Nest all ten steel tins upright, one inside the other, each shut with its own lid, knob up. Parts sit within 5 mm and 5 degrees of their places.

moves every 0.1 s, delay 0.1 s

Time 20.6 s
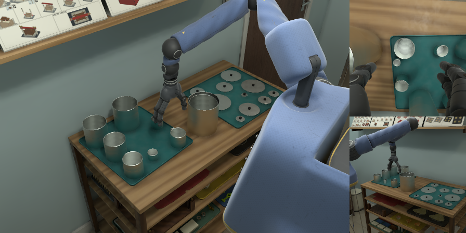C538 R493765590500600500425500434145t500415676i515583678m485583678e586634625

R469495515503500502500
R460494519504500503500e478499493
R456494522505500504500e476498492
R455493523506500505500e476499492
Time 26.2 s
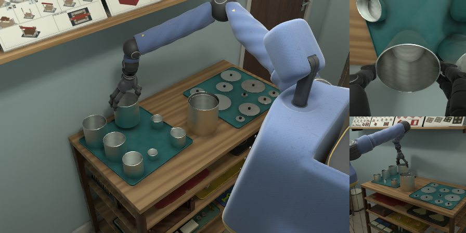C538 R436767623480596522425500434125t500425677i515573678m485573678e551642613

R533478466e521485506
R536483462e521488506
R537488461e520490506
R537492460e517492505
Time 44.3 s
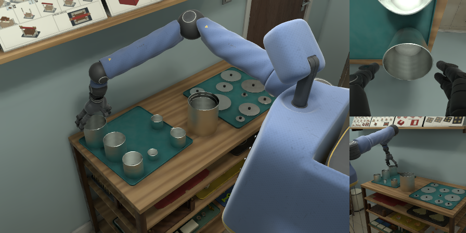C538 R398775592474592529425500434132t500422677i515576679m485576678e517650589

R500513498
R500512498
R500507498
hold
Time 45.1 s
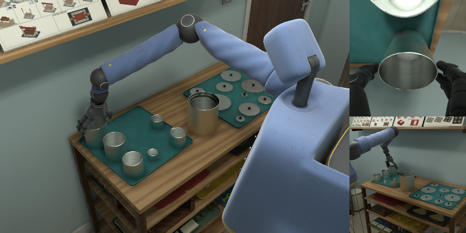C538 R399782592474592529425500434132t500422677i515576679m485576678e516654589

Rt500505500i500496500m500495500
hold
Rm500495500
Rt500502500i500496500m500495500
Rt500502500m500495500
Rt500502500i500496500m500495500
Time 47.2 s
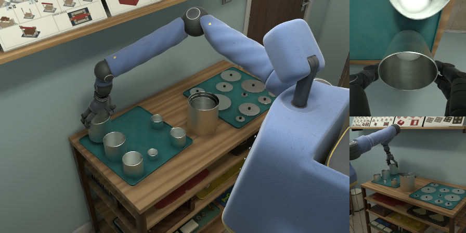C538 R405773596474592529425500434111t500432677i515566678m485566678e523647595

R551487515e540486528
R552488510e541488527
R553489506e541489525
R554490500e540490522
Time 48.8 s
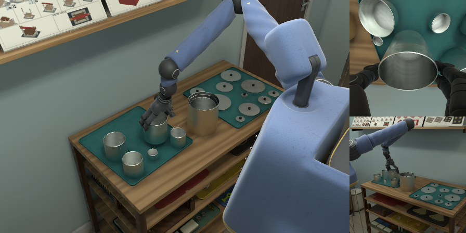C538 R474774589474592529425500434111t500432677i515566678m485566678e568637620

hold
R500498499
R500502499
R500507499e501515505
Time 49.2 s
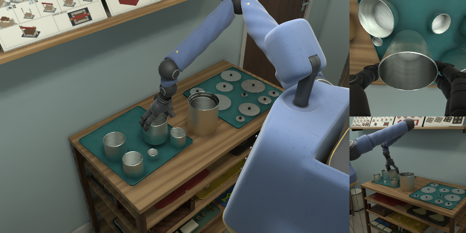C538 R474774589474592529425500434111t500432677i515566678m485566678e568637620

R500511498e502523508
R501512498e504525509
R500509499e502520506
R501505499
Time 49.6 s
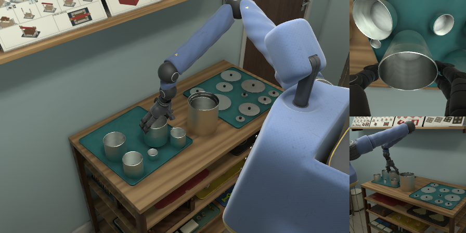C538 R474779589474592529425500434111t500432677i515566678m485566678e568644622

R500502498
R500501497
R500501498
hold
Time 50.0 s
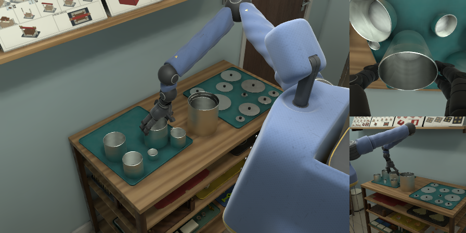C538 R474781589474592529425500434111t500432677i515566678m485566678e568646623

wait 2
Rt500518501i500486501m500485501
Rt500501500i500500501m500500501
Rt500499500i500502500m500501500
Rt500497500i500502500m500502500
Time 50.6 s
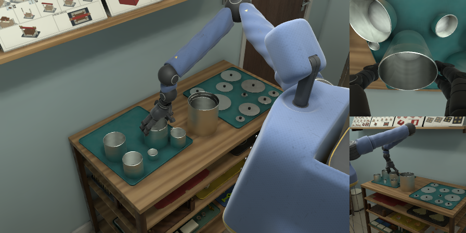C538 R474782589474592529425500434113t500431677i515567679m485567678e568647623

Rt500497500i500503500m500503500
Rt500494500i500505500m500505500
Rt500496500
Rt500498500i500502500
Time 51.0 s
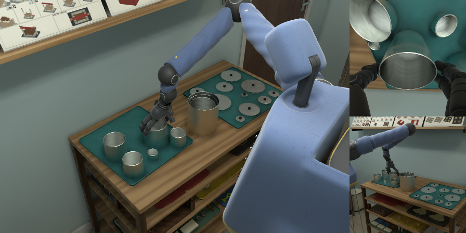C538 R474781589474592529425500434121t500427677i515570679m485570678e568647623

Ri500500499
Rt500501500
R500497499
R500494499i500501500
R500487498
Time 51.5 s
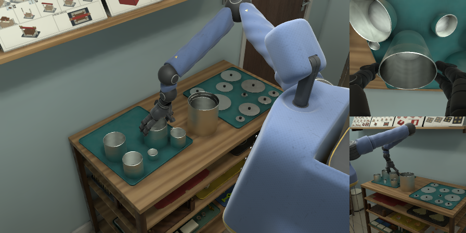C538 R474781590474592529425500434124t500426677i515572678m485573678e568647623

R500478498
R500473498
R501473498e509484499
R501480499
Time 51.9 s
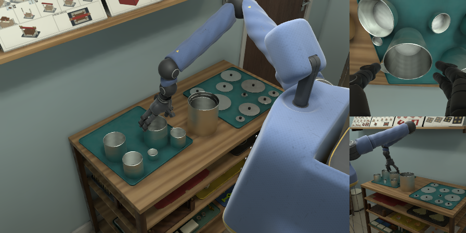C538 R474772589474592529425500434125t500426677i515573678m485573678e570642622

R500489499
hold
hold
hold
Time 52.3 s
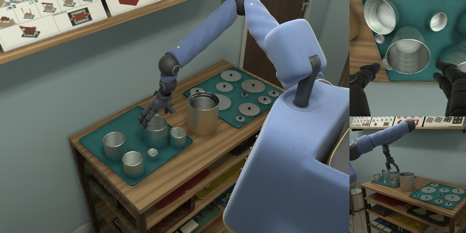C538 R474769590474592529425500434125t500426677i515573678m485573678e571638622

R500496498497496498500t500509500i500492500m500492500
R500494499495492495500t500512500i500488500m500489500
R499495500493489493500t500511500i500488500m500489500
R498499499492487491500t500506500i500495500m500496500
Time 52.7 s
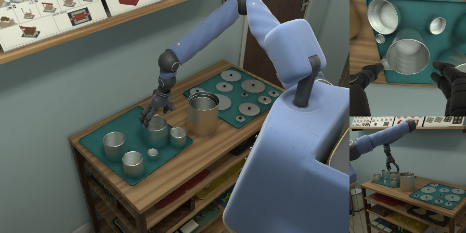C538 R474768589477595523430500428108t500435677i515564678m485565678e574638623

R498501499492487490500t500496500
R498501500493487490500t500502501i500493500m500493500
R498501500494487490500t500498500i500499500m500498500e491500497
R499501499494487490500t500505500i500496500m500497500
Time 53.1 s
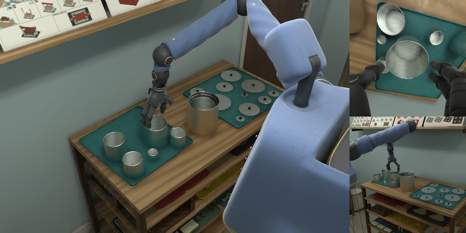C538 R474769590487599508445500416100t500436677i515559678m485559678e574639623

R499502498495489491500t500502500i500502500m500501500
R499502499496491492500t500502500
R499501499498494495500
hold
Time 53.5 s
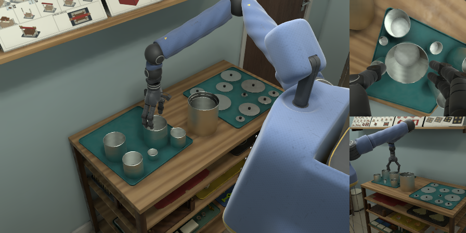C538 R473770590499600500459500409098t500438677i515559678m485559678e568639621

hold
hold
R500503499
R499508500
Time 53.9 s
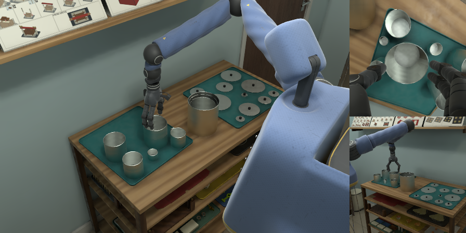C538 R473770589500600500460500409098t500439677i515559678m485559678e567639620

R499509500
R500507499
Re497501499
hold
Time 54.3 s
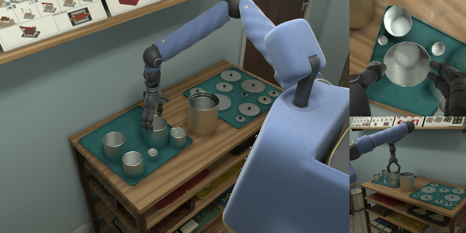C538 R473774590500600500460500409098t500439677i515559678m485559678e566641621

hold
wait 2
Rt500500499
Rt500508500i500492500m500492500
Rt500512500i500488500m500488500
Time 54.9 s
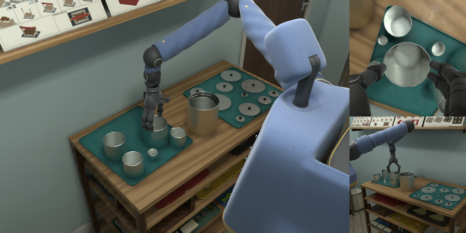C538 R473774590500600500460500409098t500439677i515559678m485559678e566640620

Rt500511500i500488500m500488500
Rt500496500i500499500m500500499
Rt500499500i500498500m500498500
Rt500503500i500496500m500496500
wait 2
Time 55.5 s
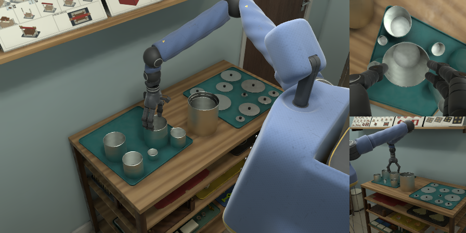C538 R473774590500600500460500409088t500443677i515553678m485553678e566640620

R500500498t500512499i500490499m500490499
Rt500524497i500481498m500481498
R500498499t500533495i500474497m500474497
R500494499
R500488499i500474496m500474496
R501481498
R501472498
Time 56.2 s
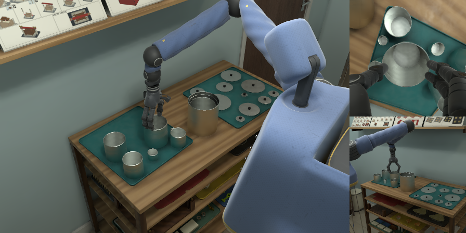C538 R473772590500600500460500409087t500443677i515553678m485553678e567640620

R501463499
R503455500500499499500e510476495
R505449501e513472494
R508446502500498500500e518472495
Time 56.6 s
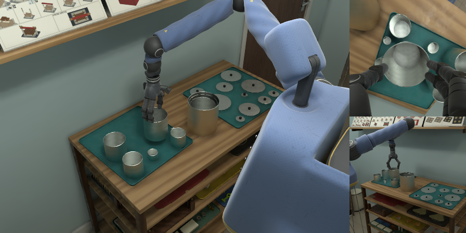C538 R474759590500600500460500408087t500443677i515553678m485553678e571632619

R513447505501496500500e522474497
R520452509500494499500e527477499
R527459513500491499500e533481501
R534469516500488499500e539487504
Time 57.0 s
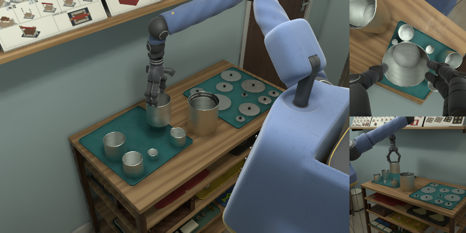C538 R479737593499600500465500406087t500443677i515553678m485553678e581620618

R540478519500485499500e543492506
R542484520500483500500e545497507
R541486519501482500500e544498506
R540487518501482499500e541499504
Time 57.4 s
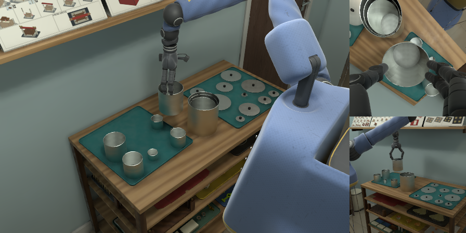C538 R495728601499600500485500401087t500443677i515553678m485553678e600615620

R539487518500482499500e541501503
R540487519500482499500e543503503
R542488520501483499500e544505503
R543490520501484499500e544508502
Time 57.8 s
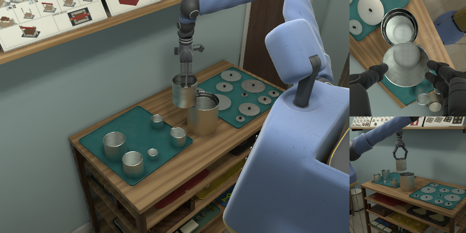C538 R512723609499600500512500401087t500443677i515553678m485553678e619615621

R542494519500485499500e543511502
R534500516500489500500e535512502
R525507511501493499500
R514512505501496499500
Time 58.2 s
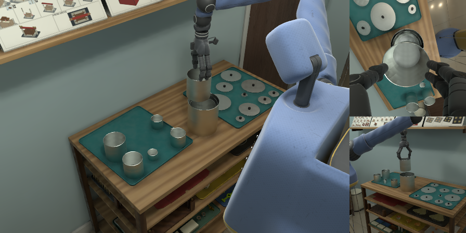C538 R530721617499600499533500406087t500443677i515553678m485553678e637619621

R505512501
R500507499
R500501498
hold
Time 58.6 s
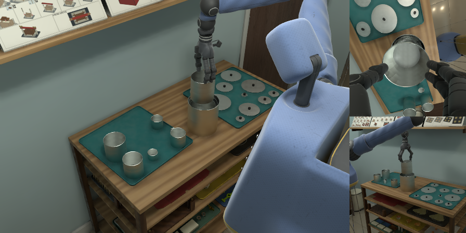C538 R533727619500600500536500407087t500443677i515553678m485553678e640622622

hold
R503504499
R504513499
R504521499
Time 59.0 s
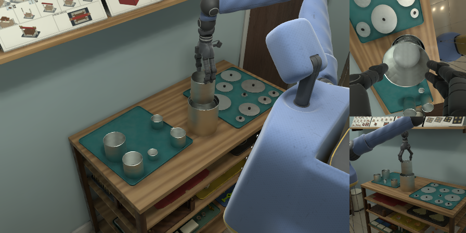C538 R534727619500600500536500407087t500443677i515553678m485553678e640623622

R502525499e499512505
R500524498e498510504
R499520497e498510504
R500523498e498512505
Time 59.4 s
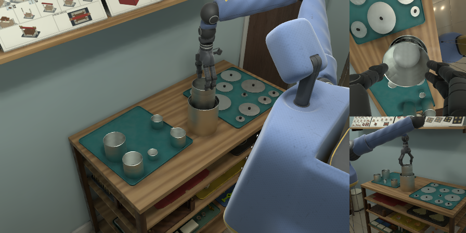C538 R535738619500600500536500407087t500443677i515553678m485553678e639627624

R501528498
R501532498
R500534498
R500534499
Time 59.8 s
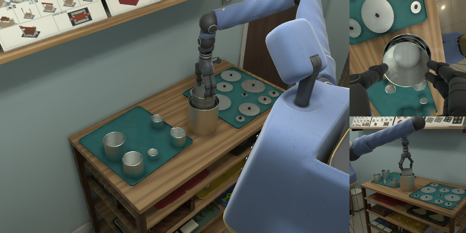C538 R535750619500600500536500407087t500443677i515553678m485553678e637632626

R500532498
R500524497e501526508
R501517497
R501508498
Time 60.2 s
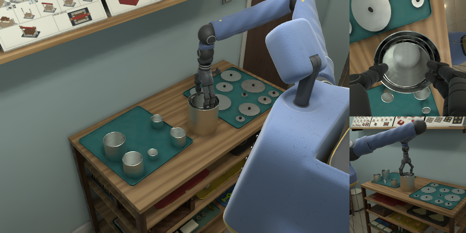C538 R534764619500600500536500407087t500443677i515553678m485553678e635640629

hold
hold
hold
hold
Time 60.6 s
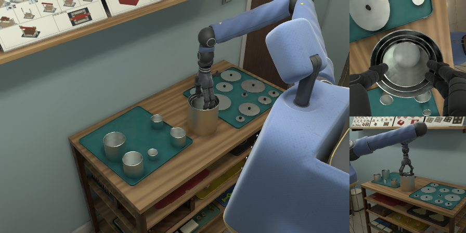C538 R535767619500600500536500407087t500443677i515553678m485553678e635643630

Rt500525497i500481498m500481498
Rt500510500i500494500m500494500
Rt500499500i500503500m500503500
Rt500498500i500504500m500505500
Rt500497500i500505500
Rt500498500i500503500
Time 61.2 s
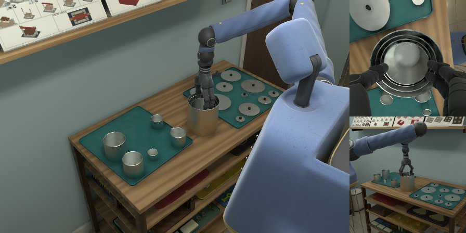C538 R535767619500600500536500407088t500444677i515554678m485554679e635643630

hold
hold
R501497498
R501493498m500504499
R500489498
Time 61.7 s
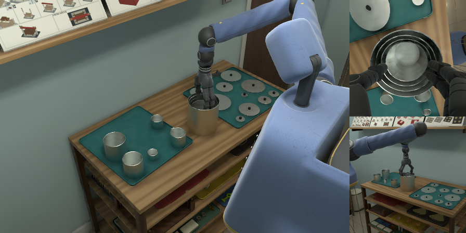C538 R535766619500600500536500407093t500441677i515557678m485556678e635643630

R500487498m500501500
R500490499m500499500
hold
hold
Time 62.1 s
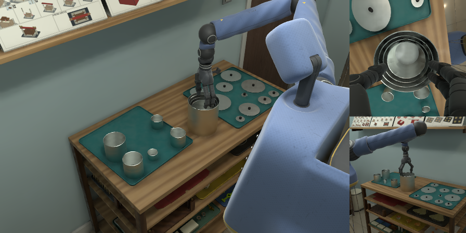C538 R535762619500600500536500407094t500441677i515557678m485558678e636642630

hold
R496492496t500503500i500496500m500495500
R490485493i500497500m500496500
R475485485t500514499i500490499m500489500e475488499
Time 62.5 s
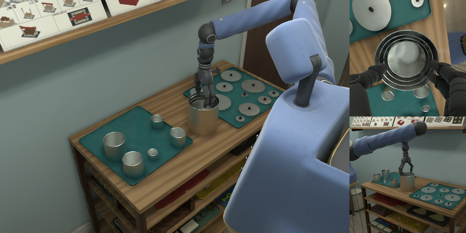C538 R534761618500600500536500407091t500443677i515556678m485556678e636641630

R462490478t500502500i500498500m500497500e459487499
R453495474t500512499i500489499m500490500e449490499
R450499473t500495500i500503500m500503500e446493498
R450501473e446495496
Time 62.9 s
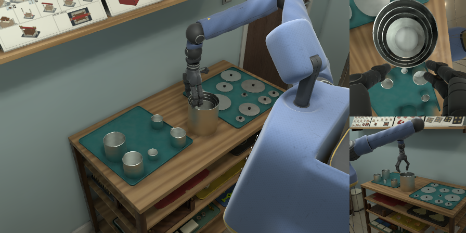C538 R517757610500600500536500407073t500452676i515548678m485548678e619635629

R451503473e447498494
R451503473m500503500e449500493
R451504473e447502491
R451505472e447504489
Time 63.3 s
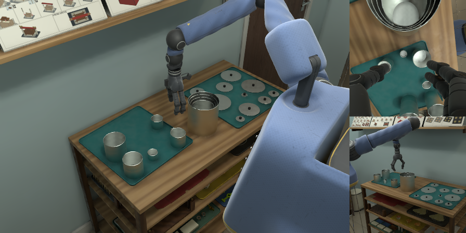C538 R496759600500600501536500407085t500446676i515553678m485553678e595633626

R450506472e449507488
R450506473e449507485
R451506473e450506483
R452506473e452508482
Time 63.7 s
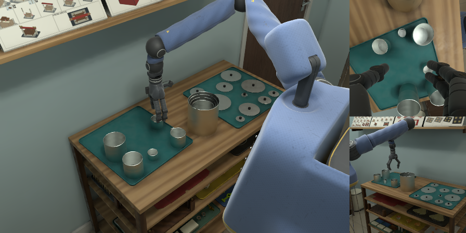C538 R474762589501600500536500407085t500446676i515553678m485553678e572634620

R451506473499500501500e452510480
R451507473
R450507473500500501500
R451507473
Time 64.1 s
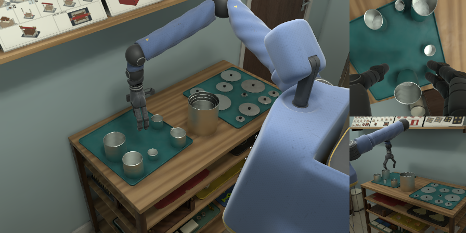C538 R453766579501600499536499407085t500446676i515553678m485553678e550637611

R452508473e454512471
R454509474
R458511477
R472513484
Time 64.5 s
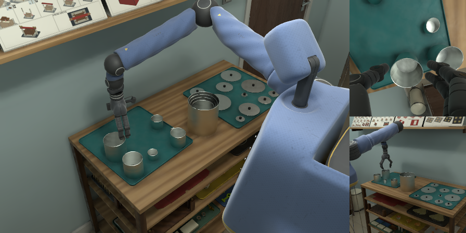C538 R433770568501600500536499407085t500446676i515553678m485553678e531641599

R486513492
R497509497
hold
hold
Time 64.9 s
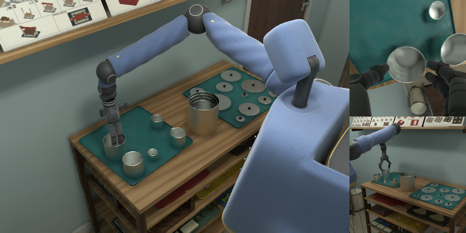C538 R427775565500600500536500407085t500446676i515553678m485553678e523647594

R500498498
R499499498
R498503498
R497507499
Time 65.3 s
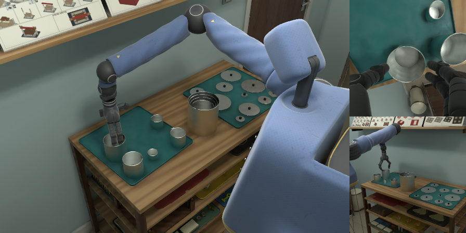C538 R426775565500600500536500407085t500446676i515553678m485553678e523647594

R498508499
R499507498
hold
hold
